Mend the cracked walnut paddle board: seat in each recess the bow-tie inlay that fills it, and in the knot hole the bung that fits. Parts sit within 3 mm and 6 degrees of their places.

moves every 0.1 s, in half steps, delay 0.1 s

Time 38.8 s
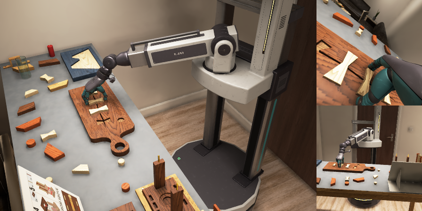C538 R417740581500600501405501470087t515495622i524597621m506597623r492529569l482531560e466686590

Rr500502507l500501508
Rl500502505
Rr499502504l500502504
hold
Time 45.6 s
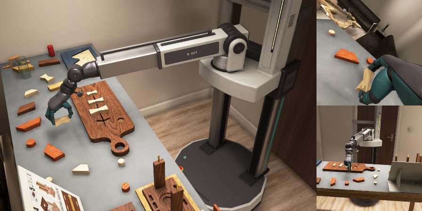C538 R388726529500600500412500452061t515509622i524585623m507586623r492528564l483531556e435675551

hold
hold
R510502505500502500500
R523502512
R545504521500506500500
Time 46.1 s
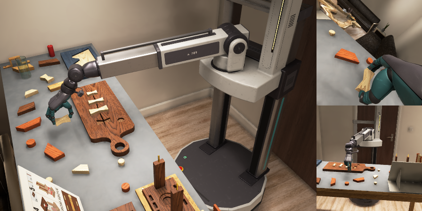C538 R389726530500600500412500453061t515509622i524585623m507586623r492528564l483531556e437676552

R564508530500508498500t502515498m499492499r500501499
R584510540500510498500
R593512544500512498500
R597512544500512498500
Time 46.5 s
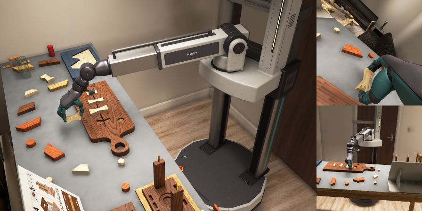C538 R404728537500600499409500459061t516509622i523586623m506586623r492529564l483531556e455677558

R595512544502512498500
R585510542502512498500
R572510535500510498500
R551508523500506498500t500515498
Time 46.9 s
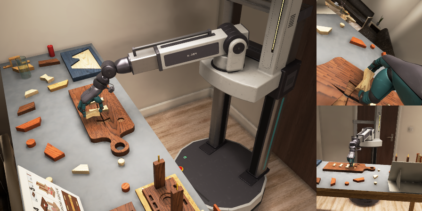C538 R424731546500600500406500467061t516509622i523586623m506586623r492529564l483531556e475679564

R531504514502504498500
R514502507
hold
R498500500500500498500
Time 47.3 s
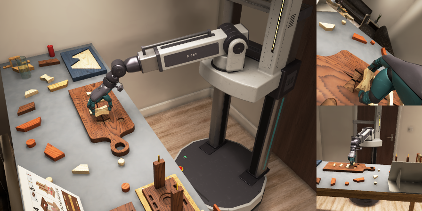C538 R430732549501600500405501469061t516509622i523586623m506586623r492529564l483531556e479679565

hold
hold
Rt499515498
hold
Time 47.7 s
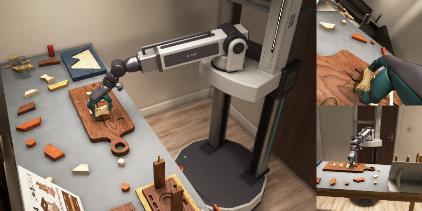C538 R430731549502600500405501469061t515509622i523586623m506586623r492529564l483531556e479678566

hold
R503510484
R508518470502500500500
R510522469
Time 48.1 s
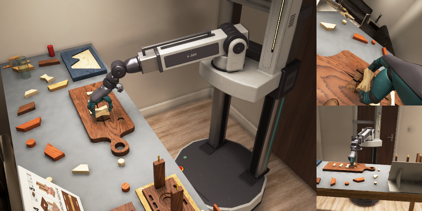C538 R431733546502600500405502469061t514510622i523586623m506586623r492529564l483531556e480680563

R508524474502498502500
R503520486
R500512494500500500500
R500510498
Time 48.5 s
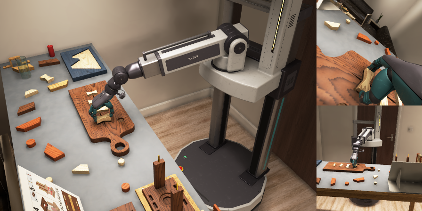C538 R432737543501600501405501469061t514510622i523586623m506586623r492529564l483531556e481683560

R500510500
R498510500
R498508500
R498510500
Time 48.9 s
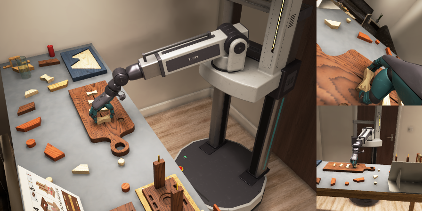C538 R432739543501600501405501469061t515510622i523586623m506586623r492529564l483531556e481685560

R498510500
hold
hold
hold
Rt500507500i500496501m500496500
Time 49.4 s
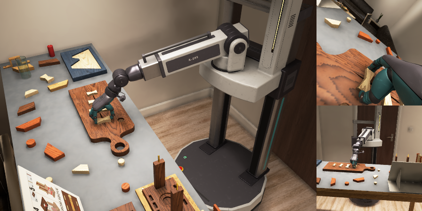C538 R432740543501600501405501469061t515510622i523586623m506586623r492529564l483531556e481686560

Rt500499500i500499500m500499500r500500501
Ri500501500m500501500r500500501
Rr500500499
Rt500499500i500501500m500501500r500500499
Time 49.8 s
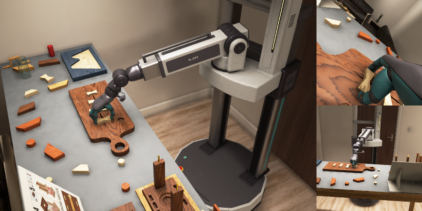C538 R432740543501600501405501469065t515508622i523587623m506587623r492529565l483531556e481686560

Ri500501500m500502500
Rt500495500i500505499m500505500r500500501
Rr500500505l500500502
Rr499501510l500500508
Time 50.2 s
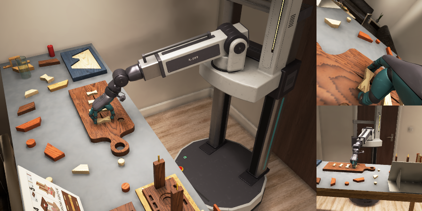C538 R432740543501600501405501469072t515504622i524591622m506591623r493529566l483531557e481686560

Rt500499500i500501500l499501511
Rr499502508l499501508
Rr500501503
Rr500501503l500501502
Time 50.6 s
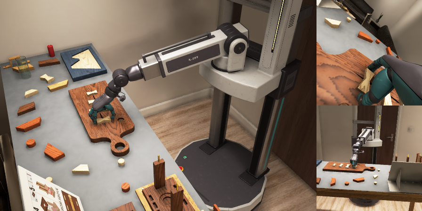C538 R432740543501600501405501469074t515503622i524592622m506592623r492531577l482532567e481686560

Rl500501504
hold
R500494498t500504500i500496501m500496500l500500503
R500480498t500507500i500493501m500493500
R505472480500492500500t500510500i500490501m500490500
R515474449500480500500t500510500i500489500m500489500
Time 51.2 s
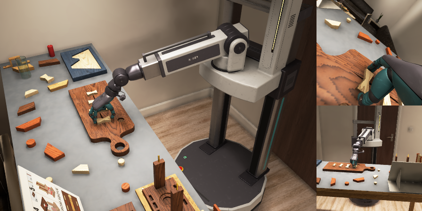C538 R432737542501600501405501468065t515507622i524587623m506587623r492531578l482532570e481683559

R525482418500470500500t500508500i500492500m500495500
R533488398500464498500t500506500i500499500m500495500
R535492388498460498500i500499500
R536494386498458500500t500496500i500498500
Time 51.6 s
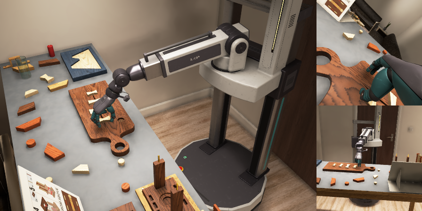C538 R438734524501600502415502447048t515517622i524580623m506579623r492531578l482532570e483680547

R538496386498458500500t500501499i500494499m500495499r500499497l501500498
R538496386496458498500t500499500i500502500m501500500r499500500l501500500
R536496386496458498500t500502500i500501500m500501500l500500501
R536500386498458498500t500504499i500499500m500499500r500501500l500500501
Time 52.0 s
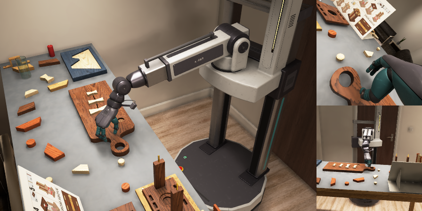C538 R446732499500600502435501424045t515516622i524577623m506576623r491531578l482532569e483679531

R536502386498458498500t500501500i500499500m500501500r500501500l500500501
R536502386496458500500
R536502386496458500500
R536502386498458498500
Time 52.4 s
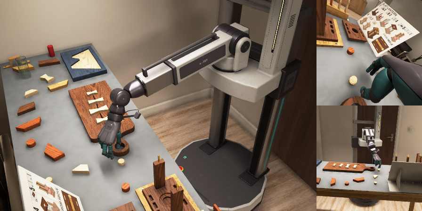C538 R454733475500600501462501408045t515518622i524577623m506577623r491532578l482532570e482680513

R535504392498460498500
R533504400498464500500
R525502419498472500500
R516500447498480498500
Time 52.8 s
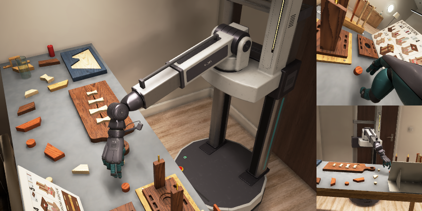C538 R462733452500600501489501401045t515517622i524577623m506578623r491532578l482532570e480681494

R508500472498488498500
R503502490
R498502498498500500500
hold
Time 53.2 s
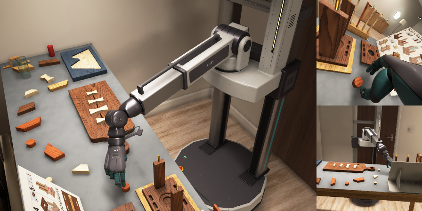C538 R464733447500600501497501400045t515517622i524577623m506578623r491532578l482532570e479681491

hold
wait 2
R500498504
hold
hold
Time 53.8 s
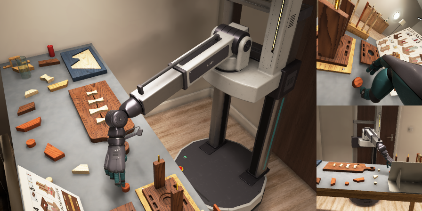C538 R464733447500600500496500400045t515517622i524577623m506578623r491532578l482532570e480681491

hold
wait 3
R502512500
R508526499
R510540499
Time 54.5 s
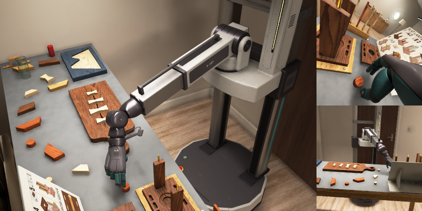C538 R465736447500600500496500400045t515517622i524577623m506578623r491532578l482532570e480683491

R508546499t500501500i500497500m500499500
R504542500t500505500i500494500m500495500
R500530500t500508500i500491500m500492500
R498516502t500511500m500490500
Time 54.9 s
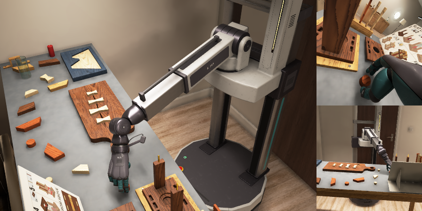C538 R466744447500600500496500400040t515520622i524573623m506575623r491532578l482532570e481689491

Rt500510500i500493500
Rt500504500i500495500
R500500500t500502498i500497499m500499499r500499499
Rt501508497i499495499m500496498r500499496l501500498
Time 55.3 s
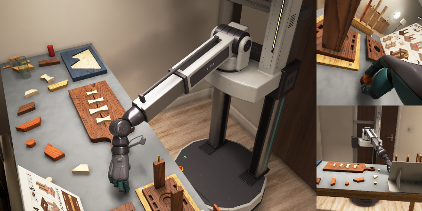C538 R466745447500600500496500400027t515526623i524567623m506569623r491532578l482532570e481691491

Rt502514495i499493498m500493497l502499496
Rt502515496i499493498r500499496
Rt501515496i499491498m499492498r500499496l502500496
R498498500r500499496l502500496
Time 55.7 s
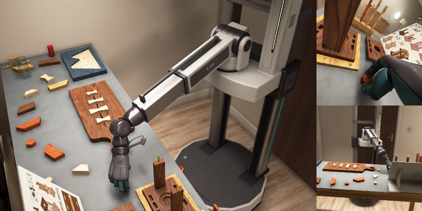C538 R466745447500600500496500400025t515527622i524567623m506568622r491531575l483531566e482691491

R498486500r500499496
R498470506r500499496l501499496
R492456534500504500500
R486452565500508500500r500499496l500499496
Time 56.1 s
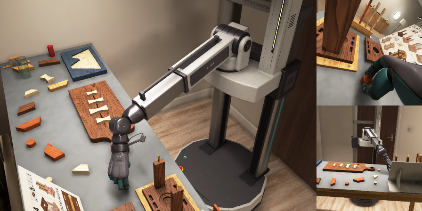C538 R465739449500600500495500400025t515527622i524566623m506567623r492529571l483530561e482686494

R480454595498512500500r500499496l500500497
R477460611498514498500
R474464617500514498500r500500496
R474466617500514500500r500500496l501501499
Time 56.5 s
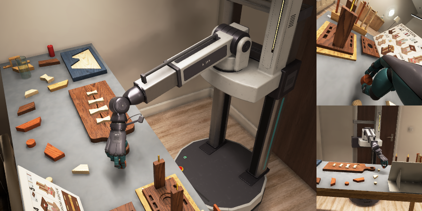C538 R461730472501600499485499401025t515527622i524566623m506567623r492529567l483530558e482679514

R476468619500514500500
R476470619500514500500
R474484619502514498500
R474500621502514498500
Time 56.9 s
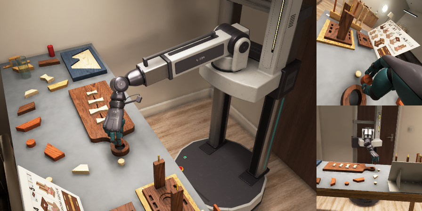C538 R456725497500600498475498403025t515527622i524566623m506567623r492529565l483531557e482674537

R474512623500514498500
R474518621500514500500
R474522621502514500500
R474522619502514500500
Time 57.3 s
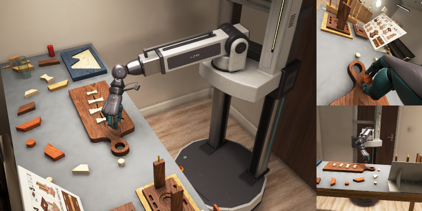C538 R451728524500600497465497406025t515527622i524566623m506567623r492529565l483531557e481676559

R475520613502514498500
R477518601502512498500
R483514573502508500500
R489508545502506500500
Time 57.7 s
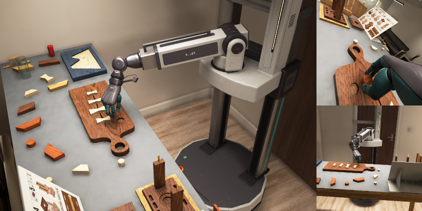C538 R447731545501600497457497410025t515527622i524566623m506567623r492529565l483531557e480679575

R493504522
hold
hold
hold
hold
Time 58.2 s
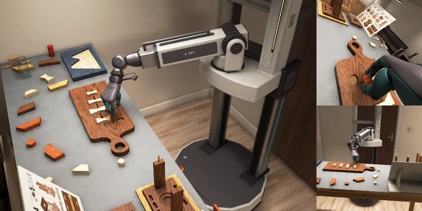C538 R447732548501600497456498410025t515527622i524566623m506567623r492529565l483531557e480679577

hold
R500502496
hold
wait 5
R513508493
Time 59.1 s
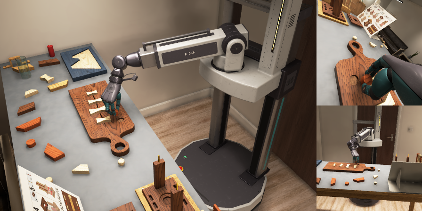C538 R447732547501600498456498410025t515527622i524566623m506567623r492529565l483531557e480680577

R527516488
R531522486
R523522489
R512520495
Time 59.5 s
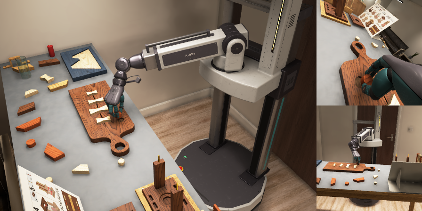C538 R452735545501600497456498410025t515527622i524566623m506567623r492529565l483531557e485683575

R502514498
R498510498
R498510498
R498510500
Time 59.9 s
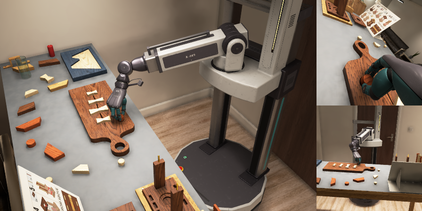C538 R453738545501600497456498410025t515527622i524566623m506567623r492529565l483531557e486684575

R498510500
R500510500t500514496i498492498m501493498r500500497
R500508498
R498504498
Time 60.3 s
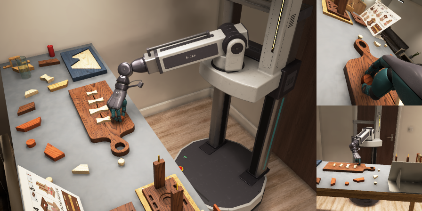C538 R453740545501600497456498410025t515527622i524566623m506567623r492529565l483531556e486686575

hold
hold
R498502500t500507498i499496499m500496499r500500499
Rt501500500i500501500m499500500r500500501l501500500
Rt500499500m500501500r499500500l501500500
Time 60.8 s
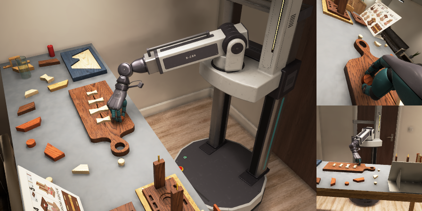C538 R453740545501600498456498410025t515527622i523566623m507568623r492528564l483531556e486686575

Rt500499500r500500499l499500500
Rt500498500i500501500m501501500r500500499l499500500
hold
Rt500494500i500505500m500505500r500500501l501500501
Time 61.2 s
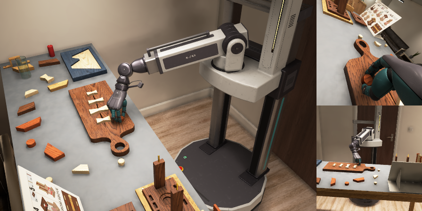C538 R453740545501600498456498410028t515525621i524568623m507570623r492528564l483531556e486686575

Rt500492501i500507500m500507500r500501505l501499505
Rt500492501i500506500m500508500l500500510
Rt500493501m500504500r499501504l499500507
Rm499500500r499502508l500501505
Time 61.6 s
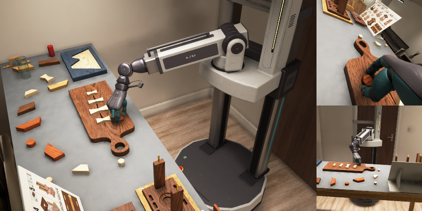C538 R453740545501600498456498410040t515521622i524575623m507577623r492529570l483530562e486686575

Rt500495500l500502507
Rm500498500r500502506
Rr500501503l500501505
hold
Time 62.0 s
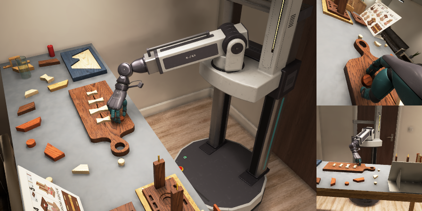C538 R453740545501600498456498410042t515518622i524575623m506575623r492532578l482532569e486686575

Rt499498501
R498498498
R498488498t499499501
R498472500t500501500
R498442500502500500500t500504500
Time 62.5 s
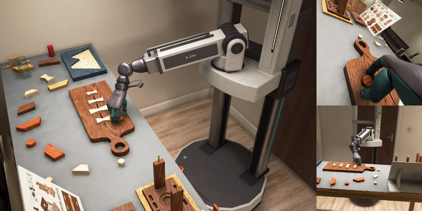C538 R453739545501600498456498410044t514516622i524575623m507575623r492532578l482532570e486684575

R498418498
R500408498502500500500
R498410498
R498432498502500500500
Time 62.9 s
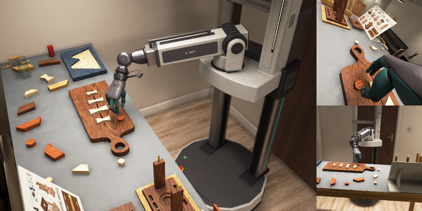C538 R453721545500600499456499410040t515520622i524575623m507575623r492532578l482532570e486668574

R498458498
R498480498
hold
hold
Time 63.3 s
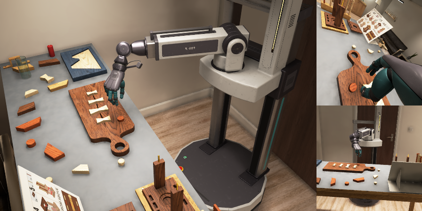C538 R453713545500600500456500410040t515520622i524575623m507575623r492532578l482532570e486664574

hold
hold
hold
hold
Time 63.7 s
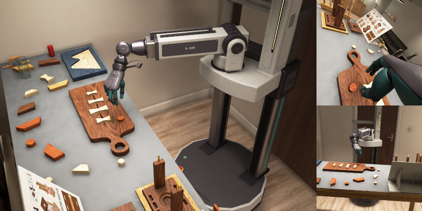C538 R453713545500600500456500410040t515520622i524575623m507575623r492532578l482532570e486664574

hold
hold
hold
hold
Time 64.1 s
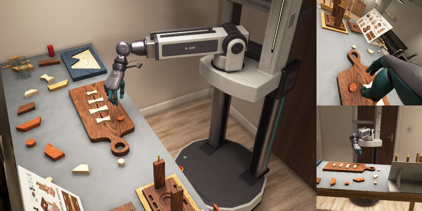C538 R453713545500600500456500410040t515520622i524575623m507575623r492532578l482532570e486664574

done
